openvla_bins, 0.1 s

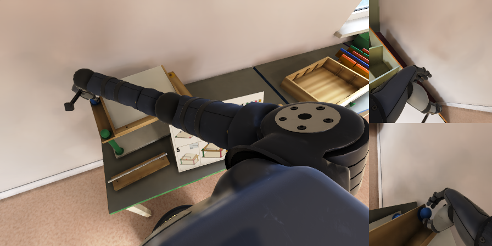R -417 -112 737, 4 29 96, -91 -39 16, 34, tips 14 22 125, 24 71 126, 6 72 126, -10 42 59, -22 39 54. L -637 354 314, -53 12 84, 63 72 30, 78, tips 15 -1 124, 21 -93 126, 4 -93 125, -12 -94 122, -28 -95 107. Base. Head -40 56. Camera 765, 0 -55 -83

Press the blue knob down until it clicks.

128 128 126 128 128 128 92 128 128 128 128 128 128 128 128 128 128 128 128 128 128 128 128 128 128 128 128 128 205 128 128 128 128 128 128 128 128 128 128 128 128 128 128 128 128 128 128 128 128
